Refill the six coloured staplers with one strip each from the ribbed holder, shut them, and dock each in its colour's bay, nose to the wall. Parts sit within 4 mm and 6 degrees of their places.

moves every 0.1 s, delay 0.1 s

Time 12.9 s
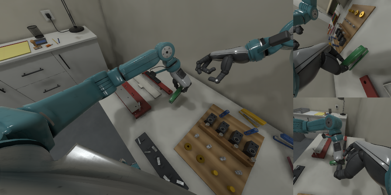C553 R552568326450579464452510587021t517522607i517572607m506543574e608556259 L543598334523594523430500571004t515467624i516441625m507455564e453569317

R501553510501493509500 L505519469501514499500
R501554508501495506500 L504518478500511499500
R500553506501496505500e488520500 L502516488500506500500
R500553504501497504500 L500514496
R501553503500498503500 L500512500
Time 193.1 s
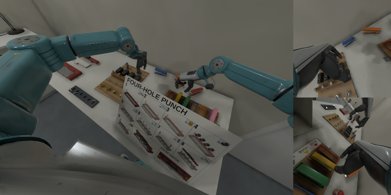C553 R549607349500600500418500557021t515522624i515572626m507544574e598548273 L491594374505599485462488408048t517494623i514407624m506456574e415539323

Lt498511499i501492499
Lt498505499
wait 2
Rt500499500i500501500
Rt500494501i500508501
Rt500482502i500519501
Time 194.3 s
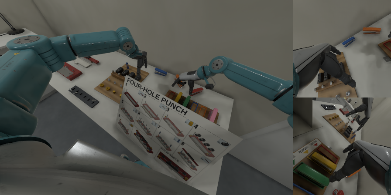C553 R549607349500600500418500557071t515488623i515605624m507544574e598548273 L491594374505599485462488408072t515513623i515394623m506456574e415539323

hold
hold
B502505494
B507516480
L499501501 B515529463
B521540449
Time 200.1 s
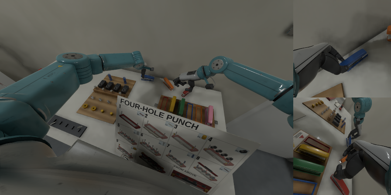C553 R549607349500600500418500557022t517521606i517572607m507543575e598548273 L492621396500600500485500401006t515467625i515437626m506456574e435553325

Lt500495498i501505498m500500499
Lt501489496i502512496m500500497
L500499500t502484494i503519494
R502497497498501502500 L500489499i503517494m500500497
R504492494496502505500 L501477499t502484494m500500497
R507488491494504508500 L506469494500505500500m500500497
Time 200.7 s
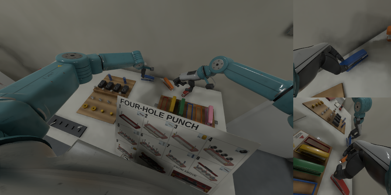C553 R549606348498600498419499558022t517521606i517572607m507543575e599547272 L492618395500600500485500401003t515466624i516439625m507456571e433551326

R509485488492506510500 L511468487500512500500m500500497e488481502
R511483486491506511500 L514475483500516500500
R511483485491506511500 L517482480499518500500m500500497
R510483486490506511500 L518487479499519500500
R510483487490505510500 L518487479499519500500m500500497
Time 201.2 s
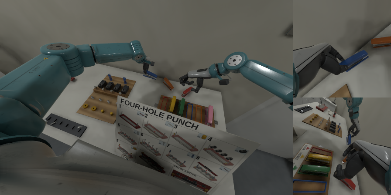C553 R554597341479597485426494567022t517521606i517572607m507543575e606547266 L499605388499600500461500408003t516466624i516439625m507456566e428545326

R508487489491504508500 L517487480499519500500
R506491492493503506500 L518487480500519499500
R503495496497502504500 L518487479500518499500m500499498
L518487479499518500500
L518487479499519500500e503492501
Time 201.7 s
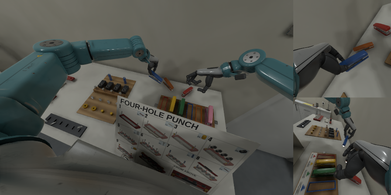C553 R557592336466591476431493572022t517521606i517572607m507543575e608547263 L508599376500600501432500427004t516466624i516439625m507455563e427542326

L518487479500519500500
L517487479500519500500
L517487479499519500500
L518487480499519500500
L518487479499519499500
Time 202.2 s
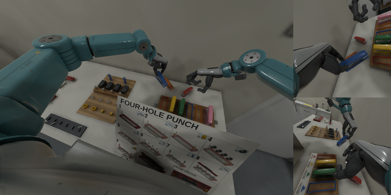C553 R557592336466591476431493572022t517521606i517572607m507543575e608547263 L518592365500600500410500456004t516466624i516439625m507455562e430540327

L518487479500518499500
L518488479500518500500
L518487479499519500500
L517487480499519500500
L517487480500519500500
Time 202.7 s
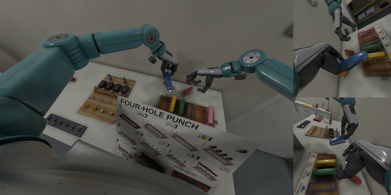C553 R557592336466591476431493572022t517521606i517572607m507543575e608547263 L527585354500600500401500490004t516466624i516439625m507455562e437539327

L518487479500519500500e518495500
L518487479500519500500e521494500
L517488479499518500500t503484494
L518487479499518500500
L517487480500518500500
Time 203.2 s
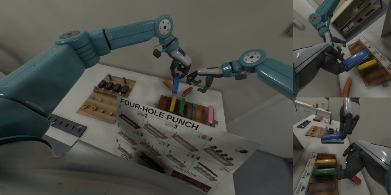C553 R557591336466591476431493572022t517521606i517572607m507543575e608547263 L537578342500600500403500525004t516466624i516439625m507455562e449537327

L514490483500515500500
L511492487500512500500
R500500500 L506496493500507500500
L502498497
L500500500
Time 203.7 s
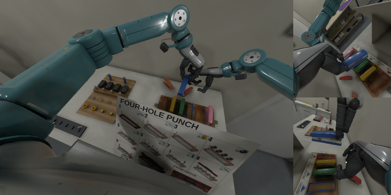C553 R557591336466591476431493572022t517521606i517572607m507543575e608547263 L543573335500600500411500545004t516466624i516439625m507455562e456536326

hold
B500500501
B499505508
B497516521
B494530536
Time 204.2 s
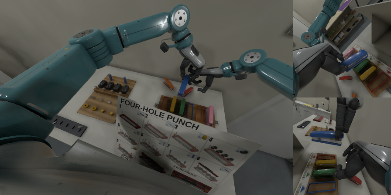C553 R556592336466591476431493572022t517521606i517572607m507543575e605547265 L542574335500600500411500545004t516466624i516439625m507455562e453536326

B491541550
B489548560
B489552565
B488553567
B488551564
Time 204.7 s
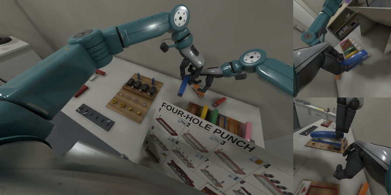C553 R557591336466591476431493572022t517521606i517572607m507543575e604547267 L543574335500600500411500545004t516466624i516439625m507455562e450536325

B490545558
B492537547
B494527534
B497515519
B502505509
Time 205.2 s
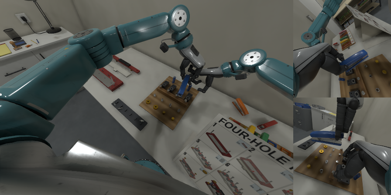C553 R557591336467591476431494572022t517521606i517572607m507543575e608547264 L543573335501600500411501545004t516466624i516439625m507455562e456536325

B510505513
B520512528
R497501503499500500500 B530521544
B538528556
B542532564
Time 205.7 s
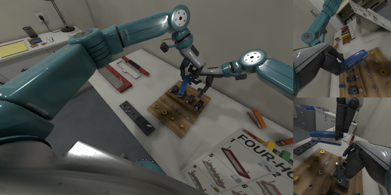C553 R557591336466591476431493572022t517521606i517572607m507543575e606547269 L543573335500600500411500545004t517466624i516439625m507455562e453536328

R500500500 B544533567
B543532566
B540530561
B534525552
B526519539
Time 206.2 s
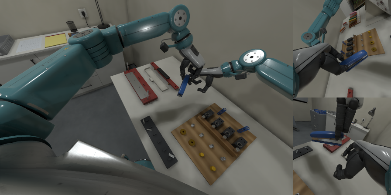C553 R557592336466591475431494572022t517521606i517572607m507543575e607547267 L543574335500600500411500545004t516466624i516439625m507455562e454536327

B516511524
hold
hold
hold
hold
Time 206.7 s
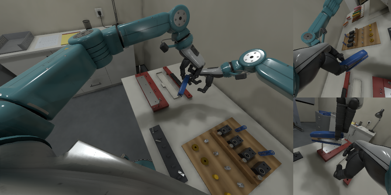C553 R557591336466591476431493572022t517521606i517572607m507543575e608547264 L543573335500600500411500545004t517466624i516439625m507455562e456536326

hold
hold
hold
R500501500e499505500 L500501500e501505500
R499507501e497526500 L500507500e505525500
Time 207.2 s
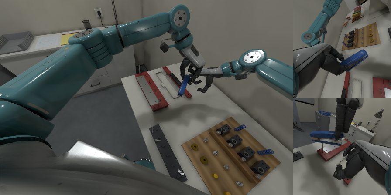C553 R557591336466591476431493572022t517521606i517572607m507543575e608548263 L543573335500600500411500545004t517466624i516439625m507455562e457537326

R499516501e494548501 L501516500e508545501
R500524500499500500500e493557502 L501523501e510553501
R501523501e493553502 L500523501e510550501
R500517500e493546503 L499517500e510542501
R500508499e492534503 L499509499e510530498
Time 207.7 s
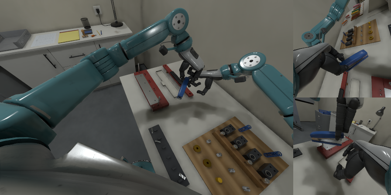C553 R555592333466591475431494572022t517521606i517572607m507543575e603566261 L541574332500600500411500545004t517466624i516439625m507455562e460553322

R500501499501500500500e492518501 L500501498e508515497
hold
L500500499
hold
hold
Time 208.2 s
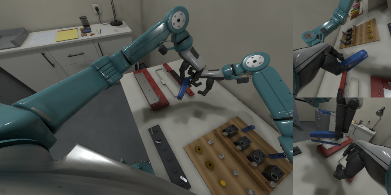C553 R555591332466591476431493572022t517521606i517572607m507543575e601568260 L541573331500600500411500545004t517466624i516439625m507455562e461555321

L503508496500504500500
L507517491500508500500
L512527486499512500500
R501502500499500500500 L515534483499516500500
R503509496497501503500 L516538480500517500500
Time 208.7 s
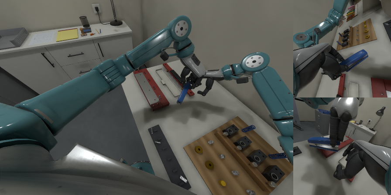C553 R555591332466591476431493572022t517521606i517572607m507543575e601568260 L545582326500600499418501557004t517466624i516439625m507455562e467559317

R505517492494503506500 L516538480500517499500e516504491
R509527488490505508500 L516537481500517499500e516496494
R511534485488505510500 L514535484500516499500e518493494
R512538483487505511500 L510533488499511500500e515497493
R510538483487505510500 L506527493500506500500e511499494
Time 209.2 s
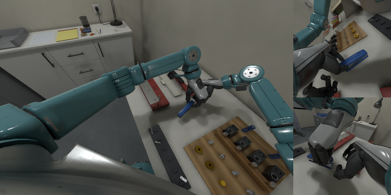C553 R558604325452580465437496577022t517521606i517572607m507543575e601575254 L553602316501600499439502579004t517466624i516439625m507455562e476558313

R501534483490504507500 L503520497500503500500e506501495
R492529484495502504500 L501515500e503501497
R488523487 L501508500
R489516491 L500502500
R492509495
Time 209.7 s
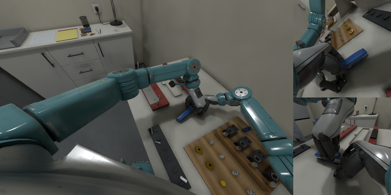C553 R556619317443571458441500581022t517521606i517572607m507543575e599583248 L554610315501600498442502582004t517466624i517439625m507455562e478559312

R496504498
L500501500
hold
Lt503484495i502516494
hold
Rt499500500
R500501500
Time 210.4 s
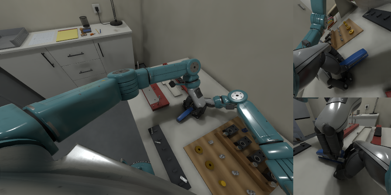C553 R555621316443571458441500581021t517521606i517572607m507543575e599583247 L554611315500600498442502582004t517466624i516439625m507455562e478559312

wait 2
Rt500505500i500496500
hold
Ri500496500
Ri501496501
Rt500502500i501496501
Rt500502500i500496500
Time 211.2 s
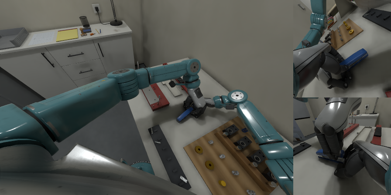C553 R555621316443571458441500581014t517526606i518567608m507543575e599583247 L554611315500600498442502582004t517466624i516440625m507455562e478559312

Rt500503500i500495500
Rt500503500i500495500
R500501500499500500500t500503500i500501500
Rt500500499i500498499
Rt500504498i501495498m500500497
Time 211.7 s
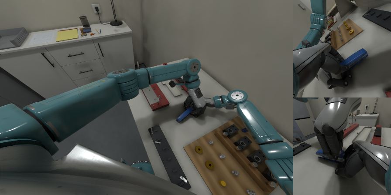C553 R555621316443571458441500581009t518529607i518563608m507543575e599583248 L554611315500600498442502582004t517466624i516439625m507455562e478559312

Rt501507497i502491496
Rt501508497i502491496m500500497 L499496499
R501502499t501509496i502489495m500500497 L497488498e491492508
Rm500500497 L493481496e486487513
Rt500509496m500500497 L490478494501500500500e482487513
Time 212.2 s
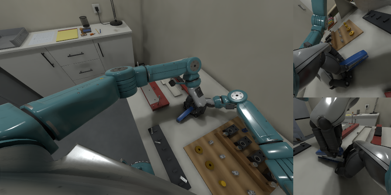C553 R555621316443570458441500581008t519530606i519563608m507544570e599583247 L553606314501600499442501582004t517466624i516439625m507455562e475556315

R500502500i501489495m500500497 L488480492e481491511
L486482490
Rm500500497 L484484489
L482487488
Rm500500497 L481491487500499500500
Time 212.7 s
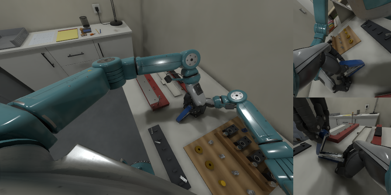C553 R555621316443571458441500580008t518530606i518563608m507544565e599583248 L545597309501600500442500582004t517466624i516439625m507455562e464553320

L480495486
L480498486
Rm500501499 L480502486
L480506486e481502503
L481509487
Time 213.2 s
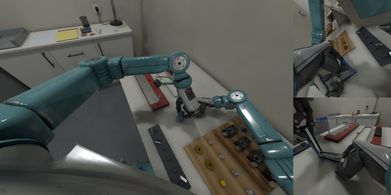C553 R555621316443571458441500581008t518530606i518563608m507544563e599583248 L534597301501600501441500581004t517466624i516440625m507455562e452555323

L482512488t501484495
L484516488
L486518490
L488521492
L491522494
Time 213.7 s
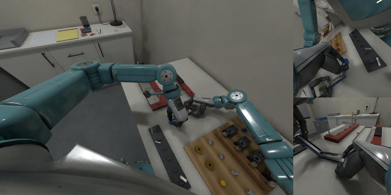C553 R555621316443571458441500581008t518530606i518563608m507545563e599583248 L526605295501600500441500581004t517466624i516440625m507455562e443560322

L494521496
L496518498500500501500
L498516498
L499512499
hold
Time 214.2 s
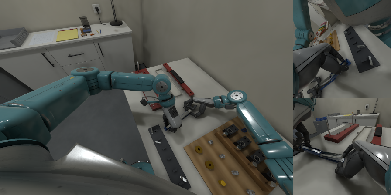C553 R555621316443571458441500581008t518530606i518563608m507545563e599583248 L524614294500600500442500581004t516466624i516440625m507455562e441565321

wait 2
R501501500t500505498i501494498 L500500500t501491498i501508498
Rt499500500i500499500 L500499500t501500500i500501500
R501500500t500499500i500501500 Lt500501500i500499500
R501498501t500498500i500502500 L500497500t500501500i500499500
R507492505t500497501i500503500 L500488500t500502500i500498500
R511484508502500501500t500497501i500503500 L500477500t500502500i500498500
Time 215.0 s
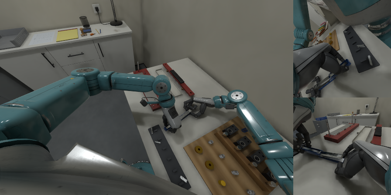C553 R555620316443570458441501581011t518528607i518565608m507545563e599583248 L523613293500600500442500581007t516469625i516437625m507455562e441564321

R509474506507497502500t499497500i499504500m500499503 L499466497t500509500i500492500m500501504e500481507
R502469501512495502500t499498499m500499507 L498457494m500501506e500476509
R495468497515494503500m500499508 L496451490t499506500m500500507e501475508
R491472492516493503500m500500506 L494450486m500500506e501476506
R488473490516492503500m500500504 L494450484m499500505e502475505
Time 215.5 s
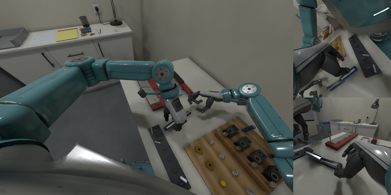C553 R557606318443576467435484574016t518525607i518569608m507543570e603581246 L522591290500600500441500581020t516477625i516429625m507456569e441551325

R488474490516492503500m500500503 L494450484m499501504e503473505
R488474491516492503500 L494450484m500500502
R488474491516492502500 L493450484i499500500m500500501
R488474490517491501500 L493449483
R488474490517491501500 L493449484
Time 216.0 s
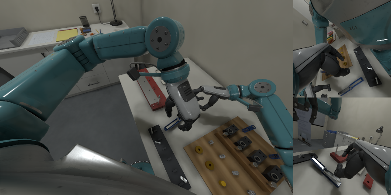C553 R550591313444581484426461555016t518525606i517569608m507543574e604582242 L518564281500600501441500581020t515478625i515429625m506457574e444536326

R488475491516491501500 L494450484e507467498
R488475491516491500500 L494452485e505467497
R488474490516491499500 L495460487
R488474490516492499500 L496471490
R488474491516492499500 L498485495
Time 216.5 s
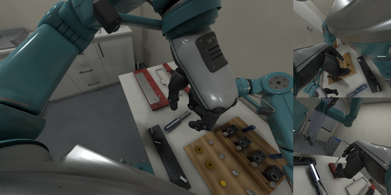C553 R544578308446584500419448528016t518525606i517569608m507543574e604581243 L515539273500600500441500581020t515478625i515429625m506457574e447521325

R488474491516491499500 L499495499
R488475491515491498500
R488475491515491497500
R488474490516491497500
R488474490516491497500
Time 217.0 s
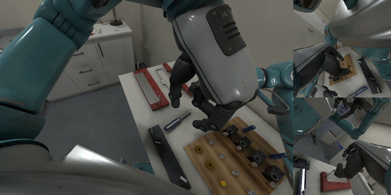C553 R537564304449584517415448498016t518525606i517569608m507543574e604578248 L515537273500600500441500581020t515478625i515429625m506457574e448520325

R488475490516491496500
R488475491515491496500
R488475491515492496500
R488476491515492495500
R490480492513493495500
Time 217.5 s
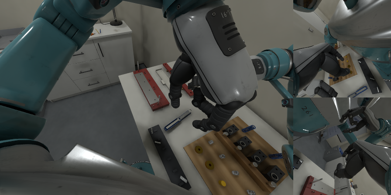C553 R531550299451580534413460470016t518525606i517569608m507543574e602571256 L515537273500600500441500581020t515478625i515429625m506457574e448520325

R493485495509495497500
R497492497
R499497499501499500500
R500500500
hold
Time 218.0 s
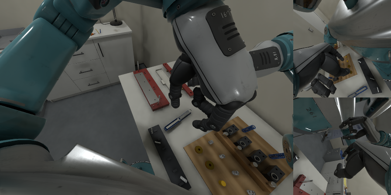C553 R528544298452578540414467461016t518525606i517569608m507543574e602568259 L515537273500600500441500581020t515478625i515429625m506457574e447520325

hold
hold
B498502498
B494507494
B488515488
B482524481
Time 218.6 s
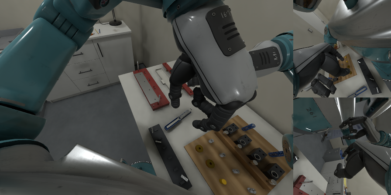C553 R528544298452578539414467461016t518525606i517569608m507543574e601568259 L515537273500600500441500581020t515478625i515429625m506457574e447520324

B477532475
B473539470
B469544465
B466548462
B465551460
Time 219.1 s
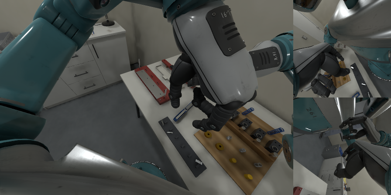C553 R529544298452578540414467461016t518525606i517569608m507543574e602568259 L515537273500600500441500581020t515478625i515429625m506457574e447520325

L500500500 B464553458
B463553457
B463552458
B465550460
B467547463
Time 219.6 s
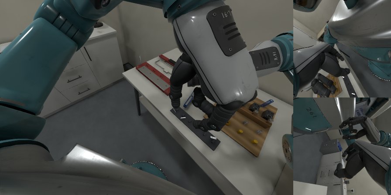C553 R529544298452578540414467461016t518525606i517569608m507543574e602568259 L515537273500600500441500581020t515478625i515429625m506457574e448520325

B470543467
B474537471
B479529476
B484522482
B489514488
